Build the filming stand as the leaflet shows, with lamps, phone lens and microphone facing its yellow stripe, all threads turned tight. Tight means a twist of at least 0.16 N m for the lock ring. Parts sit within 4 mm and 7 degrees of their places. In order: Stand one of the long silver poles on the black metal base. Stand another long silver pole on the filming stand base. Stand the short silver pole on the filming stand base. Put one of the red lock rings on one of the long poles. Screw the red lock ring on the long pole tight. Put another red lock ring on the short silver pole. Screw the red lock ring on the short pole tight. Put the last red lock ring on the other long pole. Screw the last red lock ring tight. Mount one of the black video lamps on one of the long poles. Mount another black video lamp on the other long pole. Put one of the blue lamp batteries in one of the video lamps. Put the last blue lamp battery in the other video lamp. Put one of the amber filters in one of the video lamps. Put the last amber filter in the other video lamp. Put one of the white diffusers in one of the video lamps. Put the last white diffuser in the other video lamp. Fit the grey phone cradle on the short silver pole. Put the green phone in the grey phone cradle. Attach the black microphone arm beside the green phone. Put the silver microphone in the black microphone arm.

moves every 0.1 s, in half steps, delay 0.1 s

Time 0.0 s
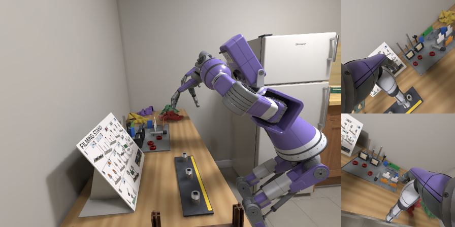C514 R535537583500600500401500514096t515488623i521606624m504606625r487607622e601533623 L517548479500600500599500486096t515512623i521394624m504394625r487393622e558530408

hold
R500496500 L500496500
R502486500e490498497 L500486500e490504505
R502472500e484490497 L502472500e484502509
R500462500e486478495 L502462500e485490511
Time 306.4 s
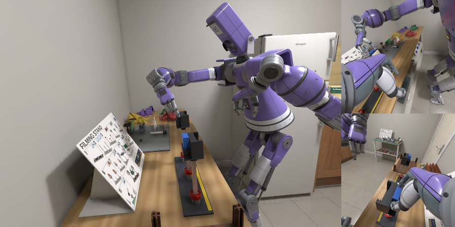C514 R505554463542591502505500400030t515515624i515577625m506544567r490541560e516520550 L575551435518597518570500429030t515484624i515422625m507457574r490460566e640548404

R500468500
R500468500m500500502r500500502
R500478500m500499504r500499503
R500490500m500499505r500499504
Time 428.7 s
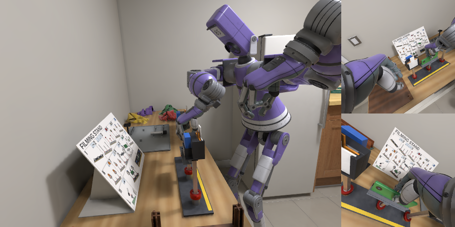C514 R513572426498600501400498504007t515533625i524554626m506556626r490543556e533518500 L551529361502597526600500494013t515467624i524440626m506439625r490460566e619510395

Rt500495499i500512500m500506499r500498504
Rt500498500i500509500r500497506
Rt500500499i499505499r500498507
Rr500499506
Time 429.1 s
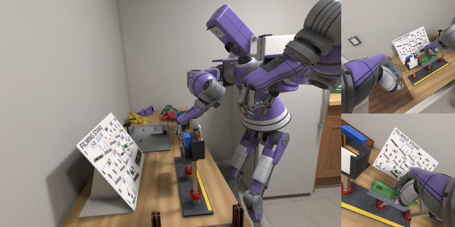C514 R513572426498600501400498504018t515529625i524563626m506561625r490541559e533518500 L551529361502597526600500494013t515467624i524440626m506439625r490460566e619510395

R500492500r500500504
R500478500i500499500r500500503
R500454500
R500428500
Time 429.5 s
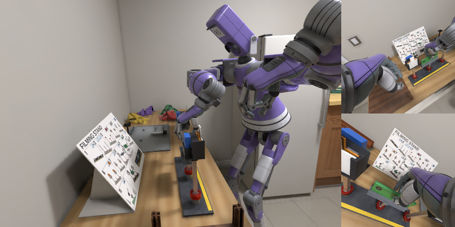C514 R513570426499600501400498504017t515531624i523563625m506563625r490540565e533517500 L551529361502597526600500494013t515467624i524440626m506439625r490460566e619510395

R500408502t500494500i500506500m500506500
R498392502t500488500i500512499m500512500e506438499
R492398508500502502500i500511499e503440505
R485420521500508502500i500506500e497444516
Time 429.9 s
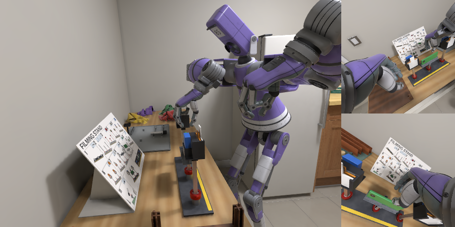C514 R512552426498600501400498504027t515526624i524568625m506568625r490540566e533507500 L551529361502597526600500494013t515467624i524440626m506439625r490460566e619510395

R470448543498514502500t500498500e477456532
R453476563495520503500e457476548
R442504579495526505500e445496562
R435522590494530507500e444500570
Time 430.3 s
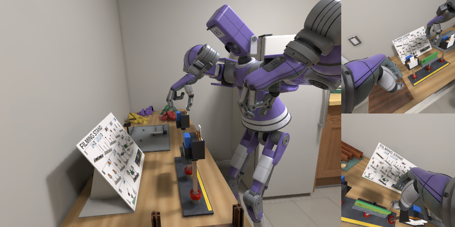C514 R507540434496600499401496513040t515519624i524574625m506575625r490540566e528499507 L551529361502597526600500494013t515467624i524440626m506439625r490460566e619510395

R432534596495532505500e447502574
R432534596495532505500e453506572
R430532595492534507500e459508575
R432536596492532507500e464512572
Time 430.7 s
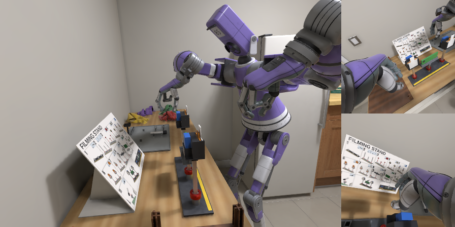C514 R492545454491600496407493535040t515519624i524574625m506575625r490540566e517499522 L551529361502597526600500494013t515467624i524440626m506439625r490460566e619510395

R432536596495532505500e472500572
R432536596495532505500e477502569
R432530594494532507500e480510565
R432534594494532507500e482520564
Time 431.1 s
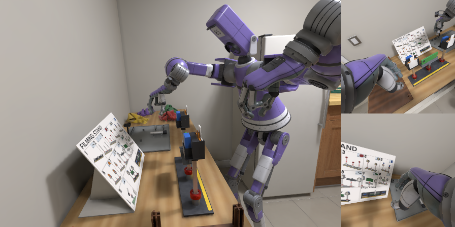C514 R478553474485599493418492557040t515519624i524574625m506575625r490540566e510500538 L551529361502597526600500494013t515467624i524440626m506439625r490460566e619510395

R433536592495532505500e485524558
R430534593492532507500e488524557
R432536594492532507500e490524553
R429534597494532507500e494524554
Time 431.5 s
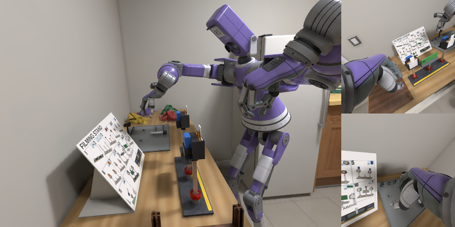C514 R463560494479598493434492574040t515519624i524574625m506575625r490540566e507505551 L551529361502597526600500494013t515467624i524440626m506439625r490460566e619510395

R432534594494532507500e496522544
R433532592494532507500e498522536
R435534592492532507500e499522533
R432534594492532507500
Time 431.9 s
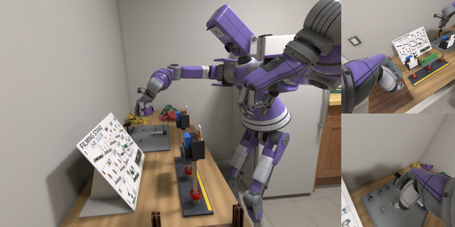C514 R448568514473596494454493588040t515519624i524574625m506575625r490540566e506510561 L551529361502597526600500494013t515467624i524440626m506439625r490460566e619510395

R432536594494532507500
R432534594494532507500
R433534592494530507500
R433534590494530507500
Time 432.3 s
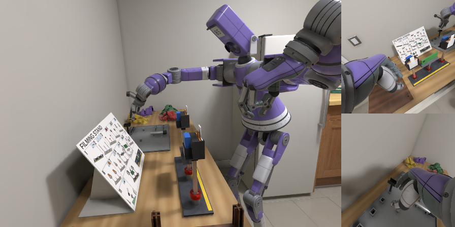C514 R434575535468595496477496597040t515519624i524574625m506575625r490540566e506516565 L551529361502597526600500494013t515467624i524440626m506439625r490460566e619510395

R442534577494526507500
R460536553495518505500
R478530526497510503500
R492516510
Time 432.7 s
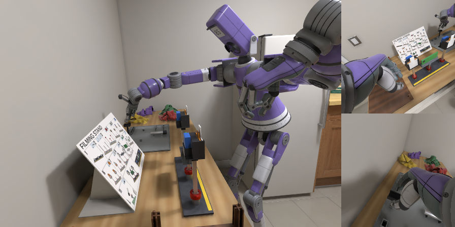C514 R422582551464593498495500600040t515519624i524574625m506575625r490540566e506523560 L551529361502597526600500494013t515467624i524440626m506439625r490460566e619510395

R498502500
hold
hold
hold
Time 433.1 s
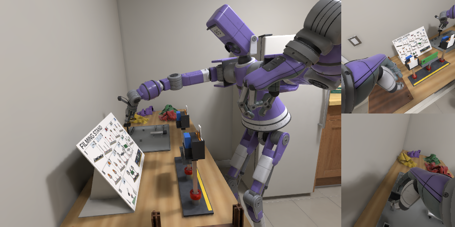C514 R421584553463593499497500600040t515519624i524574625m506575625r490540566e507525558 L551529361502597526600500494013t515467624i524440626m506439625r490460566e619510395

R502512500
R502526500502502502500
R502532500
R500530498
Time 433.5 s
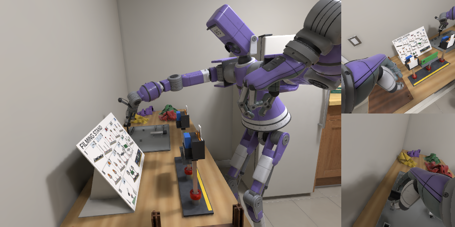C514 R421588553462593500498499600040t515519624i524574625m506575625r490540566e507526557 L551529361502597526600500494013t515467624i524440626m506439625r490460566e619510395

R500518500
hold
hold
Rt500503500i500497500m500498500
Rt500505500i500495500m500496500
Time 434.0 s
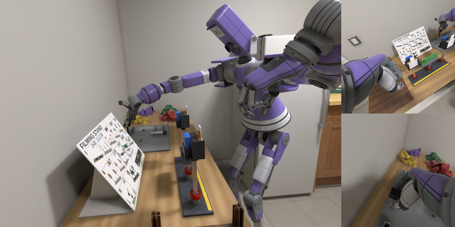C514 R421591553462593500498499600040t515519624i524574625m506575625r490540566e507529555 L551529361502597526600500494013t515467624i524440626m506439625r490460566e619510395

Ri500495500m500496500
Rt500504500i500495500m500496500
Rt500503500i500495500m500496500
Rt500503500i500495500m500496500
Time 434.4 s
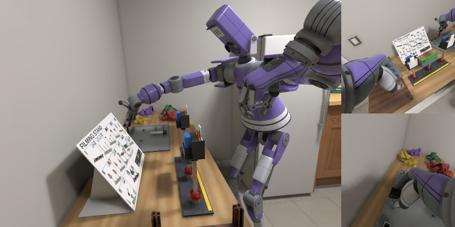C514 R421591553462593500498499600030t515524624i524568625m506570625r490540566e507529555 L551529361502597526600500494013t515467624i524440626m506439625r490460566e619510395

Rt500504500i500495500m500496500
Rt500499500i500499500m500496500
Rm500496500
Rt500503499i500497499m500499500
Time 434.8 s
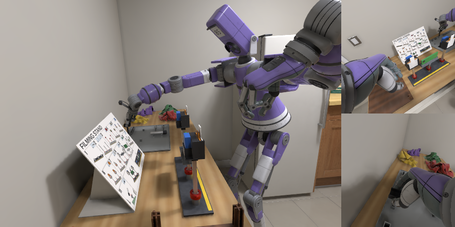C514 R421591553462593500498499600025t515525625i524565626m506566625r490540566e507529555 L551529361502597526600500494013t515467624i524440626m506439625r490460566e619510395

Rt501510498i499495499m500499499r500500499
Rt501515497i499493498m500498498r500500497
Rt501515497i499493498m500496498
R500494500t501513497m500495498r500500497
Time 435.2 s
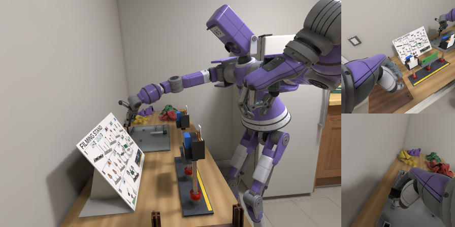C514 R421591553462593500498499600023t515526624i524564626m506566625r490540565e507529555 L551529361502597526600500494013t515467624i524440626m506439625r490460566e619510395

R500488500i499492498r500500497
R500476500
R500468500r500500497
R500462500
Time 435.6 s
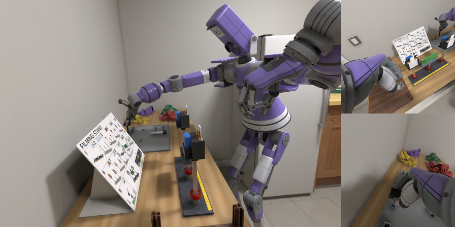C514 R421588553462593500498499600023t515527624i524564626m507566625r490541561e507527557 L551529361502597526600500494013t515467624i524440626m506439625r490460566e619510395

R500464500r500501497
R500478502
R500492500
Rt502512497r500501498
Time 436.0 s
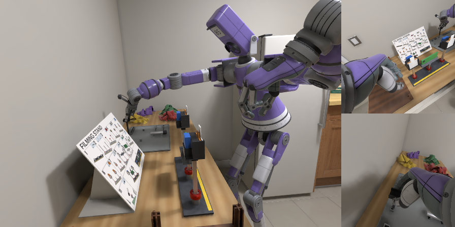C514 R421581553462592500498499600023t515527624i524564626m507566625r490541558e506524559 L551529361502597526600500494013t515467624i524440626m506439625r490460566e619510395

hold
R500496500
R503478497500496500500e497478514
R507460487500492500500
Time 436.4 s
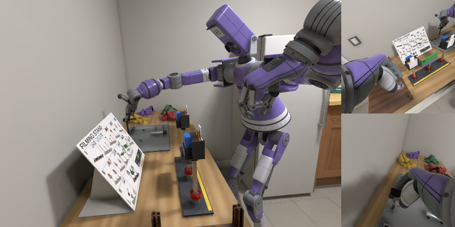C514 R421581553462593500498499600023t515527624i524564626m507566625r490542556e506523559 L551529361502597526600500494013t515467624i524440626m506439625r490460566e619510395

R524460464500476500500
R542470442500458500500
R553478428500446500500
R560482415498438500500e511476560
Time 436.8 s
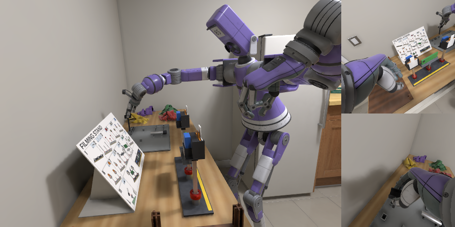C514 R427573544463592492476499597023t515527624i524564626m507565625r490542556e507517569 L551529361502597526600500494013t515467624i524440626m506439625r490460566e619510395

R565482408498432500500e511480552
R568480406500430498500e511482541
R565482408500430498500e508486528
R562478405498432500500e507488522
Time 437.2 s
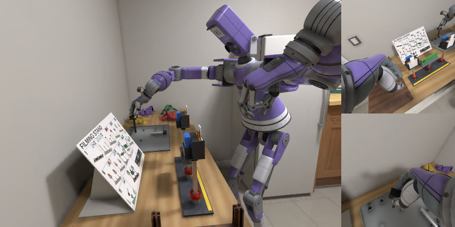C514 R441569524471592476433499575023t515527624i524564626m507565625r490542556e509513580 L551529361502597526600500494013t515467624i524440626m506439625r490460566e619510395

R564482406498432498500e504490511
R562478405498432500500e503490507
R562482405498430500500e502492502
R562480403498430500500e498494491
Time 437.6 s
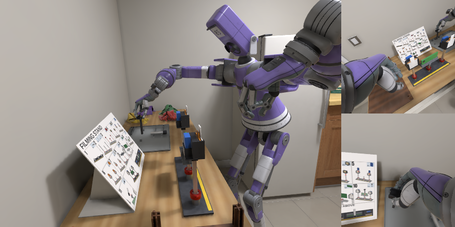C514 R455565503487592464406499534023t515527624i524564626m507565625r490542556e510510583 L551529361502597526600500494013t515467624i524440626m506439625r490460566e619510395

R562480405498432498500e496490483
R562482403500432498500e493490474
R563478399498430500500e492490463
R563480401498430500500e491492457
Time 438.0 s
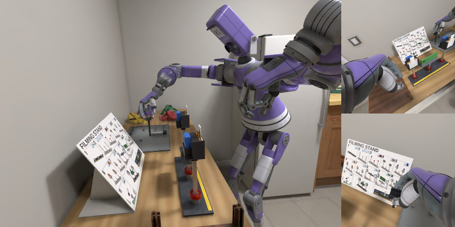C514 R469561483506593463401500485023t515527624i524564626m507565625r490542556e509508579 L551529361502597526600500494013t515467624i524440626m506439625r490460566e619510395

R563480401498430500500e491490447
R563480399498430500500
R561478401498432500500
R563482401500432498500
